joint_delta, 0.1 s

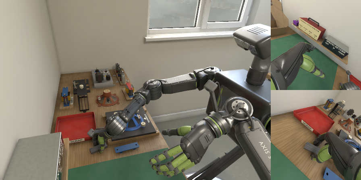R joints 80 12 -90 55 45 -92 123, 658 -165 16, 19 5 -98, 28 -96 0, 42, tips 15 19 124, 23 75 126, 6 75 125, -10 40 66, -21 39 60. L joints 81 48 -50 132 42 -103 133, 499 173 322, 66 -51 -56, -61 -79 1, 96, tips 15 12 123, 21 -106 124, 4 -106 125, -13 -107 122, -28 -104 102. Torso joints 321. Base. Camera 671 495 698, -25 -84 -49, -96 28 2

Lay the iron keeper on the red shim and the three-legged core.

R499501500501500501501498t500503500i500497500m500498500l500500500 B500500500
